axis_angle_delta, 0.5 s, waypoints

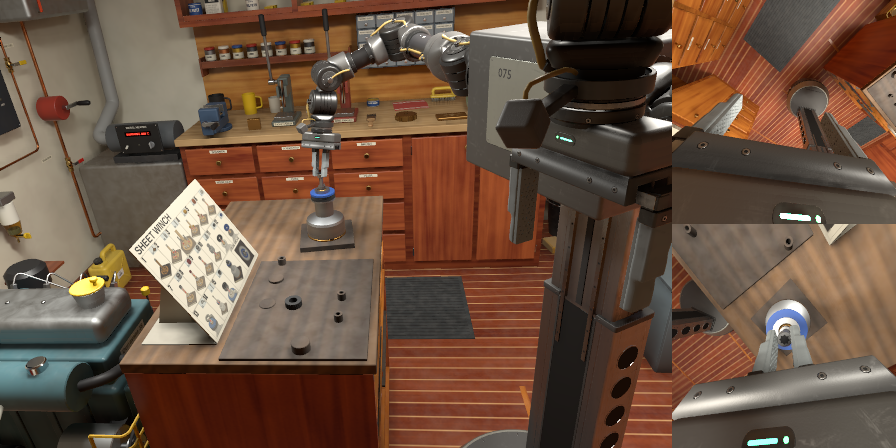R 295 -679 229, 22 17 -96, 63 -78 0, 19. L 466 428 543, 0 0 -100, 0 -100 0, 110. Base. Camera 772 694 771, -31 -84 -44, -92 39 -9

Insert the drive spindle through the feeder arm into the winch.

right position: 0.0 0.0 -2.8; rotation: -0.72 -0.62 -0.29 0.1; gripper: 1.1
left position: 0.0 0.1 0.0
base: 0.0 0.0 0.0
